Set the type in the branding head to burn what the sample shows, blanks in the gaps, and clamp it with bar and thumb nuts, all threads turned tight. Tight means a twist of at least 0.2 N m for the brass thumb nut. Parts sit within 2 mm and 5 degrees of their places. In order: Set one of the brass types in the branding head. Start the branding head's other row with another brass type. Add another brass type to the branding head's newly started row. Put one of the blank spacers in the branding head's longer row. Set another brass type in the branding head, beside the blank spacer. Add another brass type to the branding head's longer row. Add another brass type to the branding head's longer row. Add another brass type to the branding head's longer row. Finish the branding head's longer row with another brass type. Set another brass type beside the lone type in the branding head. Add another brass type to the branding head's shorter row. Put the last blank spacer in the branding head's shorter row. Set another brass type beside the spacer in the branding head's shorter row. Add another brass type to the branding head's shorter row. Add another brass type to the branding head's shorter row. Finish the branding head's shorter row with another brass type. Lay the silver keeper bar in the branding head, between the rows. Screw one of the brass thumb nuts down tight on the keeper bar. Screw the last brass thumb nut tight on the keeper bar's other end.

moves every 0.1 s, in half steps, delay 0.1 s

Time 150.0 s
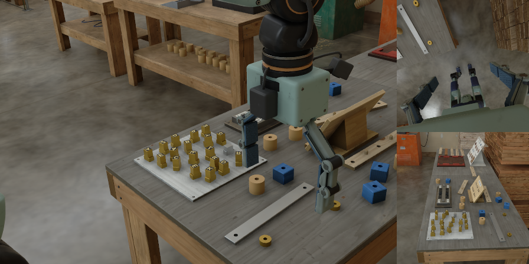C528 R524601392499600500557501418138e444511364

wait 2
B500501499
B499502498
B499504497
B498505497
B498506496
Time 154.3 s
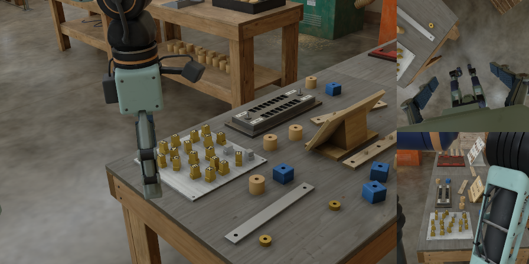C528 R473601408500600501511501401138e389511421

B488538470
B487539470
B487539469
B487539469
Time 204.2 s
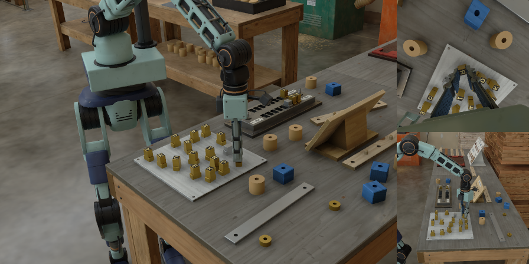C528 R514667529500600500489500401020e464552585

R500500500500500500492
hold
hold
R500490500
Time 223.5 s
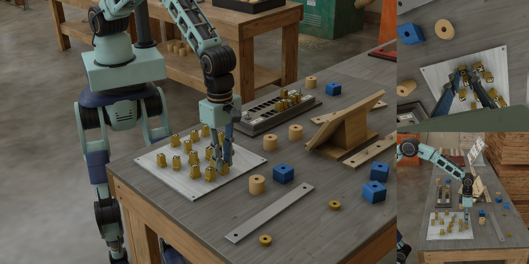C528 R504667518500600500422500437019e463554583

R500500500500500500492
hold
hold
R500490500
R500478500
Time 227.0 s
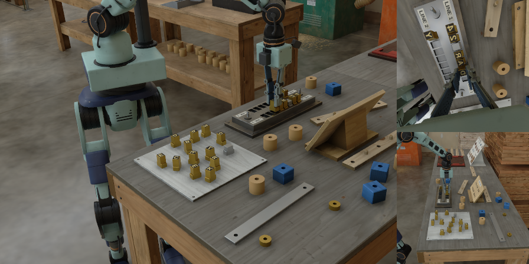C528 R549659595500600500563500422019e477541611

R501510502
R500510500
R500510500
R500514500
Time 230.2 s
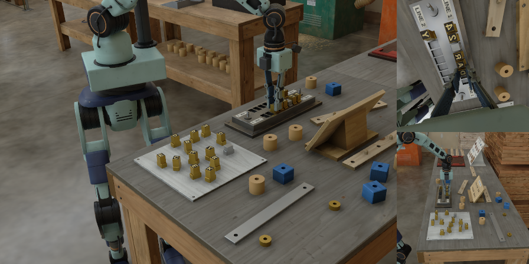C528 R549663595500600500563500422019e479543611

hold
hold
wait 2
R500494500
R500484500
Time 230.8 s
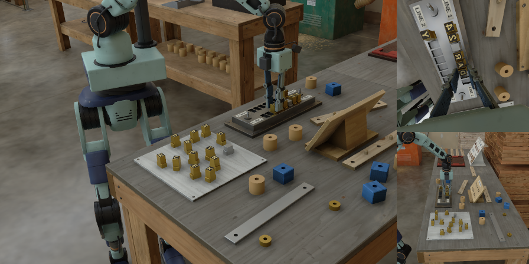C528 R549663595500600500563500422027e479543611

R500472500
R495464497500502500500
R468466488500516500500
R437474476500534500500
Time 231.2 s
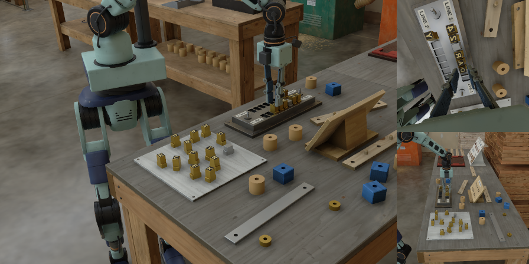C528 R549657595500600500562500422027e476541611

R421486468500554500500
R418494465501568502500
R418500467502574501500
R416500465500576500500
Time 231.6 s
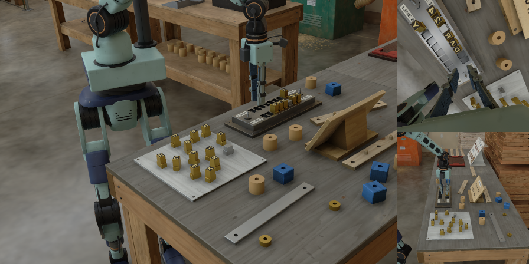C528 R533654589500600500530500405027e467532613

R415500463500576500500
R416500465501576502500
R416500465501576502500
R418500465501574502500
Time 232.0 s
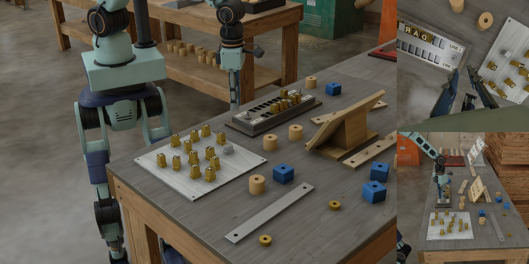C528 R515654581501600500472500404027e459525615

R416506465501572502500
R423514469500562500500
R447526480500538500500
R470532490501516502500
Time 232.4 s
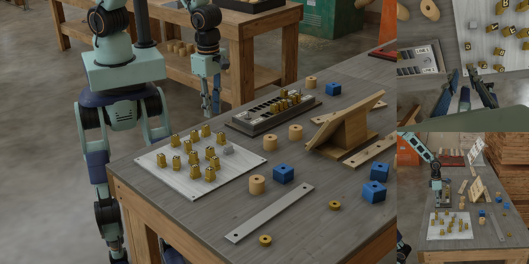C528 R497655574501600500427500431027e453522616

R488526495
hold
R500502500500500500500
hold
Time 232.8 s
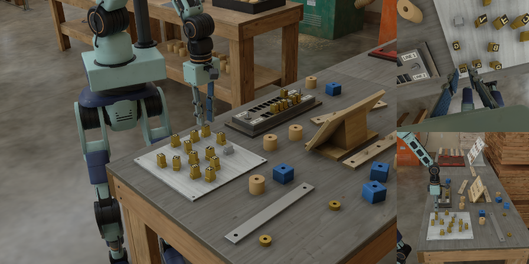C528 R493660573500600500423500437027e454523613

hold
hold
R500512500
R500524500498502501500
R500530500
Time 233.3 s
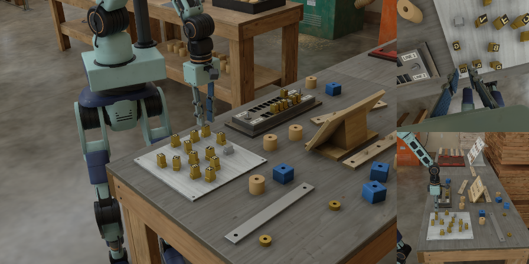C528 R493661573500600500423500437027e455524613

R501526502500500500500
R501516502
R502506499
R500502500
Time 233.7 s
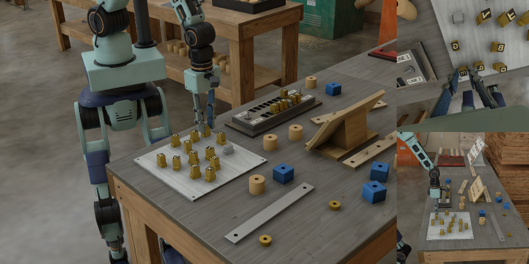C528 R493667573500600500422500437027e457526611

hold
hold
R500500500500500500486
hold
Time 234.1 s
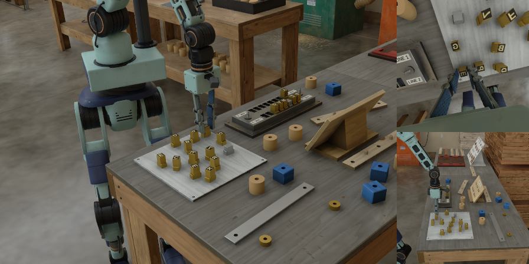C528 R493667573500600500422500437027e458526611

hold
hold
hold
R500500500500500500492
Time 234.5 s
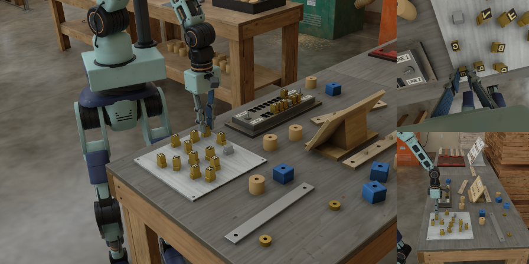C528 R493667573500600500422500437019e458526611

hold
hold
R500490500
R500478500
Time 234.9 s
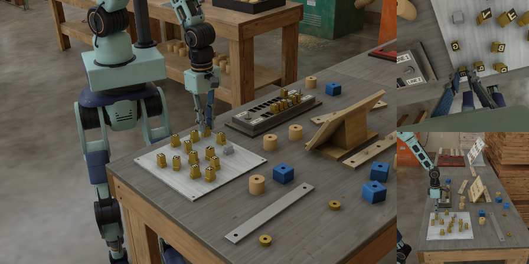C528 R493667573500600500422500437019e458526611

R500458500
R502440499500502500500
R507426502500516500500
R518424505500534500500
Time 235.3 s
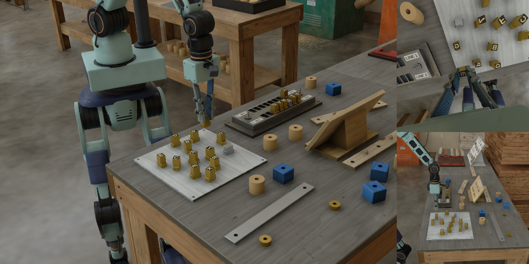C528 R493656573500600500421500439019e453522614

R544440515500552500500
R565462524500566500500
R578482528500572500500
R580492528500572500500
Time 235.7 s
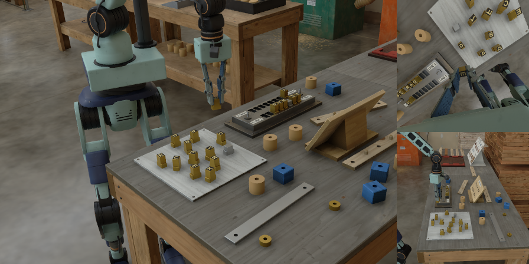C528 R504645577500600500403500476019e453519622

R583498529500572500500
R581498530499572498500
R581498531499572498500
R581498530499572498500e554530531
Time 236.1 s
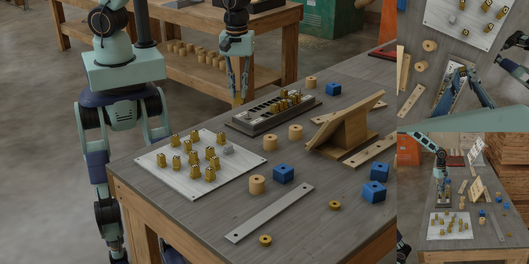C528 R522644583499600500405499530019e463524626

R583500529499572498500
R581502530499568498500
R567510525499548498500
R551520519499526498500
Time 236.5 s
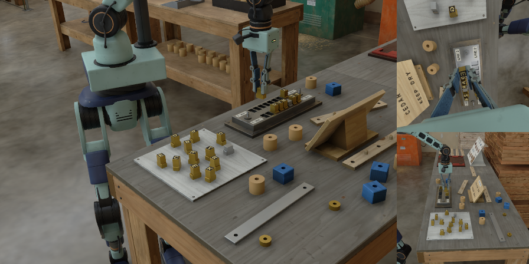C528 R539645589499600500432499573019e475532633

R529526508
R509528502
R500524500
R498518501
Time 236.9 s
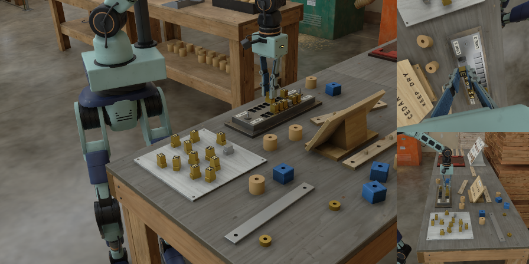C528 R544650591500600500437500578019e481537634

R498510501
hold
R500500500
hold
hold
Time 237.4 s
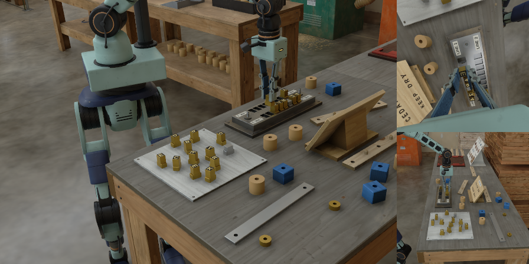C528 R544652591500600500437500578019e482538633

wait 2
R501502502
R501506502
R499510502
R501510502
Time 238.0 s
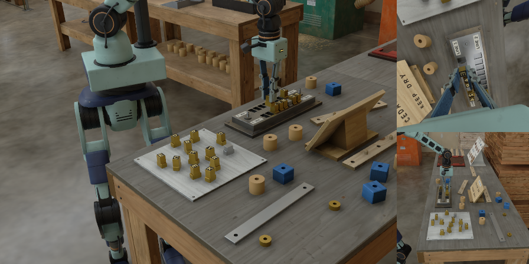C528 R544653591500600500437500578019e482538633

R500510500
R500510500
R500512500
R500510500
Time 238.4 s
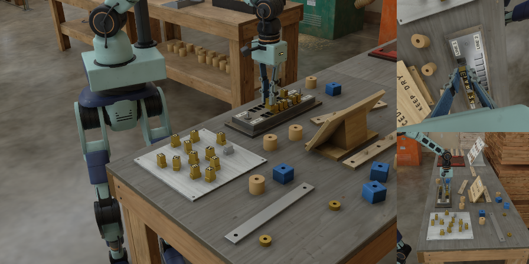C528 R544656592500600500437500577019e483539633

R500510500
R500510500
R500512500
R500512500
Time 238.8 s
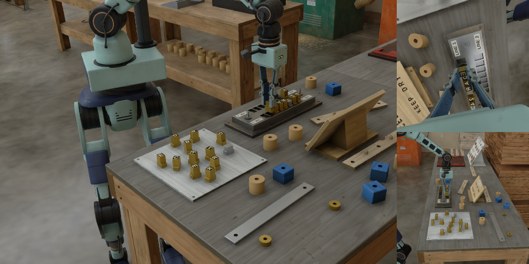C528 R544658592500600500437500578019e484540633

R500510500
R500508500
R500508500
R500510500
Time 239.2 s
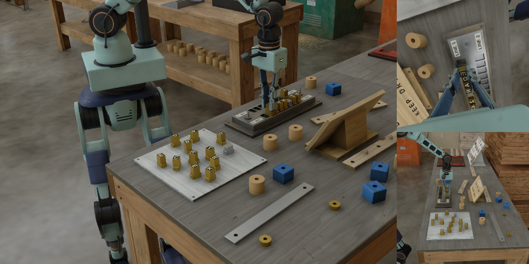C528 R544660592500600500437500578019e485541632

R500512500
R500508500
R500506500
R500502500
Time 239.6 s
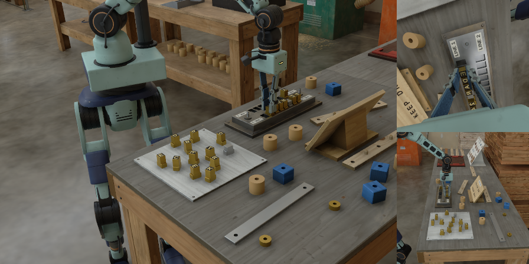C528 R544663592500600500437500578019e485542632

hold
hold
R500502500500500500510
R500500500500500500508
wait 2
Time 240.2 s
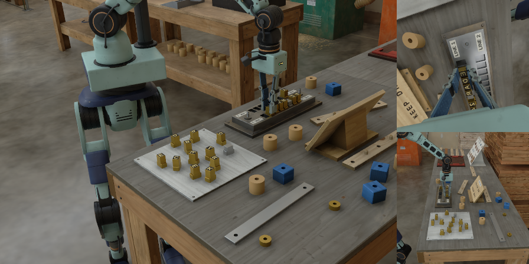C528 R544663592500600500437500578027e485542632

hold
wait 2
R500494500
R500484500
R500472500
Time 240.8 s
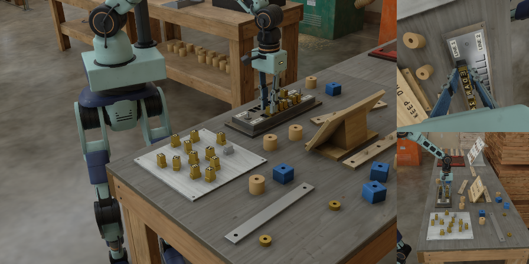C528 R544662592500600500437500578027e485542632

R495464495
R470466473500506500500
R439476446500514500500
R415486426500524500500
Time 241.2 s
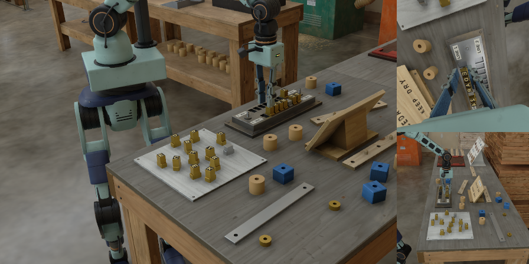C528 R540655588500600500439500579027e482538632

R404496415500532500500
R401500413500538500500
R399500412501540502500
R399500414501538502500
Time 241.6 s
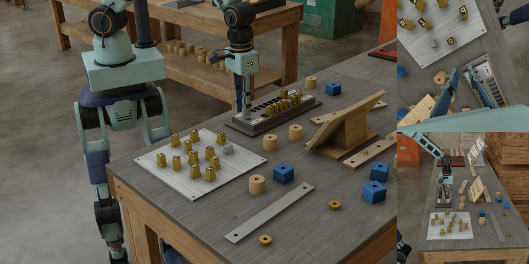C528 R519654570500600500461500592027e474533625

R401500413500538500500
R401500413500540500500
R399500412501540502500
R399500414501538502500
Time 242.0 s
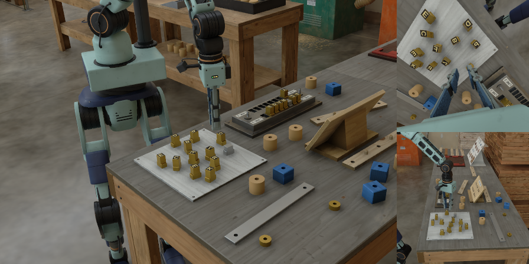C528 R498654551501600500490500599027e469531616

R402500415498536501500
R407506420498532501500
R421514431498526501500
R445526451498516501500
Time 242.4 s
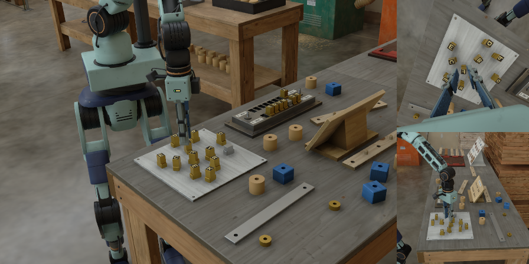C528 R477655533500600500515500599027e464534605

R470532475500506500500
R489524491
R498510499
R502502501498500501500
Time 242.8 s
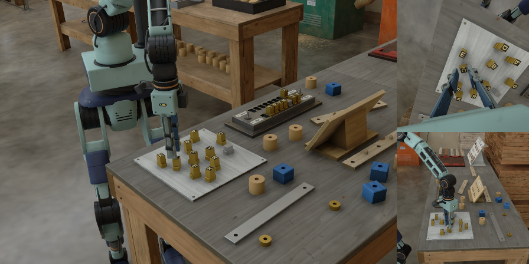C528 R471660528500600501520499598027e463538598

hold
hold
hold
R501506502
R503512503
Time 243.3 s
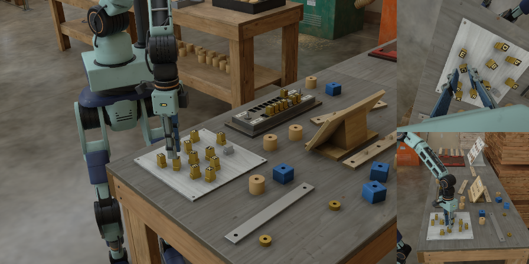C528 R471660528500600500520500598027e463538598

R503516503
R502516501
R500520500
R498522501
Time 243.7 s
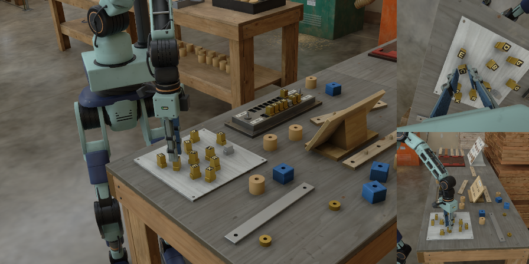C528 R472663528500600500520500598027e464539597

R498516501
R500508500
hold
hold
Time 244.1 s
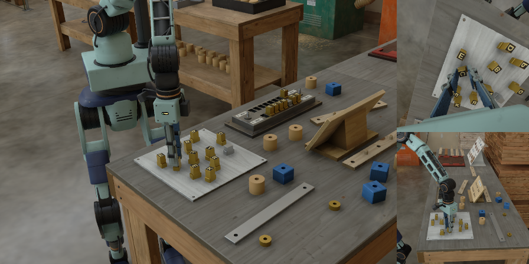C528 R472667529500600500520500598027e465541596

R500500500500500500486
hold
hold
hold
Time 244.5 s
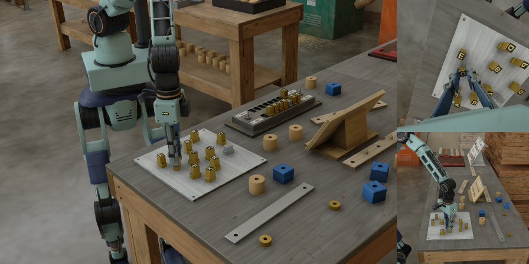C528 R472667529500600500520500598020e465541596

hold
R500500500500500500492
hold
hold
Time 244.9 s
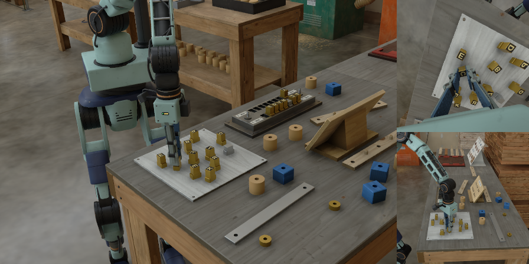C528 R472667529500600500520500598019e465541596

R500490500
R500478500
R500458500
R502440501
R516430514500496500500
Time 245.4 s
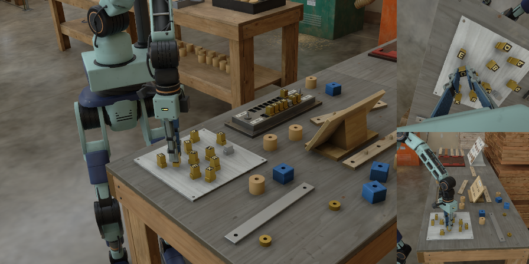C528 R472662528500600500520500598019e464539598

R535432530500488500500
R560456552501478502500
R582480571501468502500
R595494580500464500500
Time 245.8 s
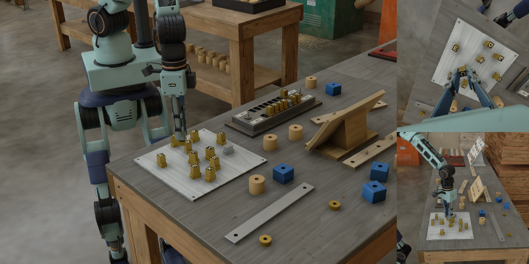C528 R479649535500600500511500599019e463531607

R593496580502464499500
R593496582502462499500
R593498580502462499500
R593500582502462499500e524502541
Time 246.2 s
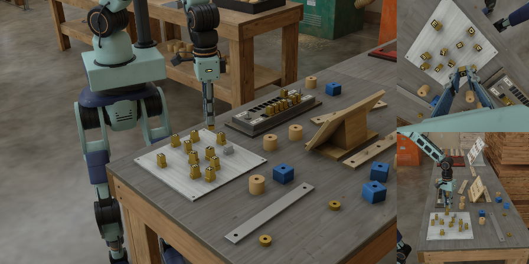C528 R499648552500600500484500599019e466529617

R593498582500464500500
R593498582499464498500
R593498582501464498500
R593500580502464499500
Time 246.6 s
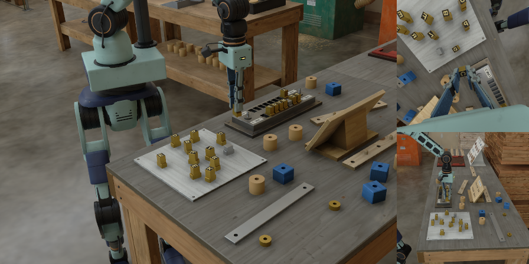C528 R519648570500600500457500590019e471530626

R587506575500468500500
R566518559499480498500
R544528538501492498500
R519534516501498498500
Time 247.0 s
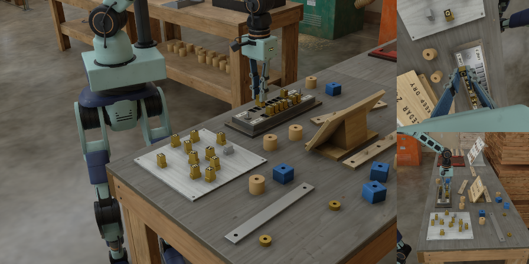C528 R537650586499600500438500578019e478534631

R505536503
R498530501
R498522501
R500512500
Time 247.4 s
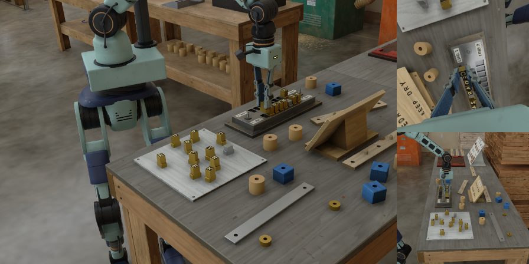C528 R540657588500600500437500578019e481538631

R500506500
hold
hold
hold
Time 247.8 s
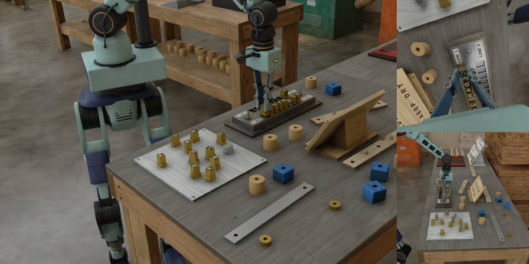C528 R540659588500600500437500578019e482538630

R502500499
R502506499
R502510501
R501510502
R500510500
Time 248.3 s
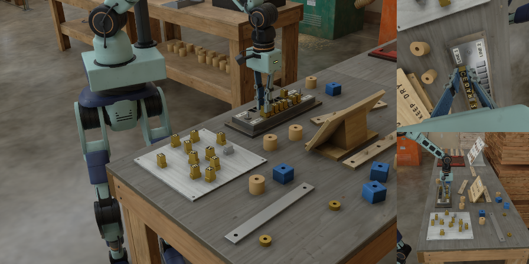C528 R540660588500600500437500578019e483539630

R500510500
R500510500
R500508500
R500506500
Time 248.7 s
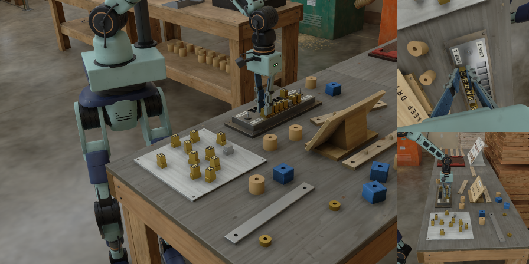C528 R540663588500600500437500578019e483540630

hold
hold
R500502500500500500510
R500500500500500500508
hold
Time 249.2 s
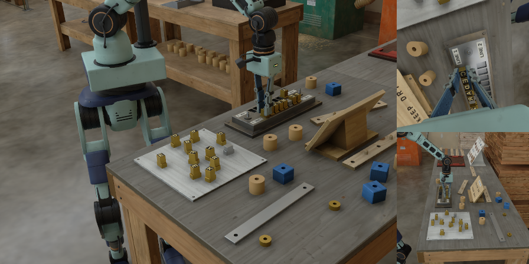C528 R540663588500600500437500578019e484540630

hold
hold
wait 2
R500494500
R500484500
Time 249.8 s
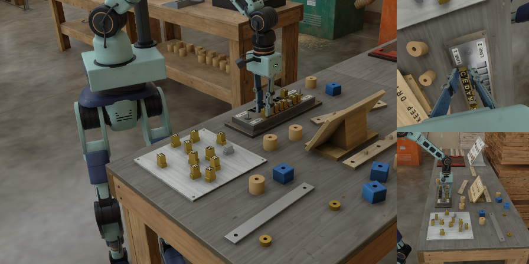C528 R540663588500600500437500578027e484540630

R500472500
R496464495
R479466469
R460476436
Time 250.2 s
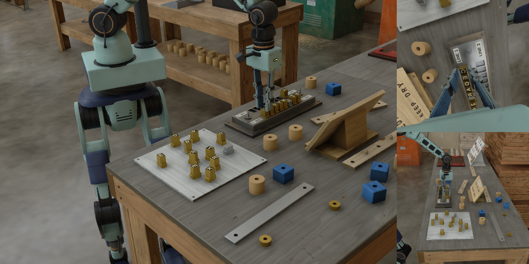C528 R540657588500600500437500578027e481538631

R442488412501500502500
R435496402
R432500398
R432500398500498500500
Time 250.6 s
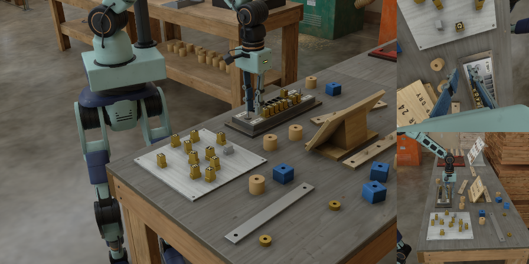C528 R529654571500600500437500578027e477536622

R435500400
R434500396
R432502398
R433502400
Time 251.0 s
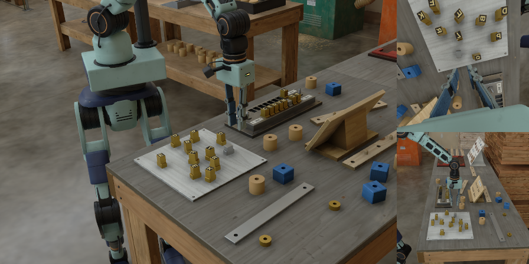C528 R514654548500600500436500577027e472538610

R439506407
R447514421
R465526448
R482532474
